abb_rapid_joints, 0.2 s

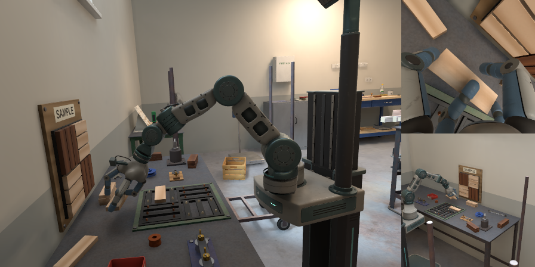R joints -48 71 30 94 -3 22 86, 696 -72 92, 52 -16 -84, -28 -96 0, 140, tips 0 -79 157, 41 0 158, 0 80 156, 13 0 136. Torso joints 543. Base. Camera 659 839 467, -29 -94 -19, -95 30 -6
MoveAbsJ [-48.3,70.7,30.2,94.3,-3.5,22.4,86.3], vmax, fine, tool0;
g_MoveTo 139.9;
Set_thumb [0.0,-79.2,157.1];
Set_index [41.3,0.0,157.6];
Set_middle [0.0,79.6,156.0];
Set_ring [12.6,0.0,135.9];
Set_torso [543.3];
Set_base [0.0,0.0,0.0];

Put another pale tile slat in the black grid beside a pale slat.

MoveAbsJ [-45.9,77.8,27.4,99.6,-10.6,21.2,78.8], vmax, fine, tool0;
g_MoveTo 125.2;
Set_thumb [0.0,-74.2,158.1];
Set_index [40.9,0.0,157.5];
Set_middle [0.0,71.8,157.1];
Set_ring [12.7,0.0,135.9];
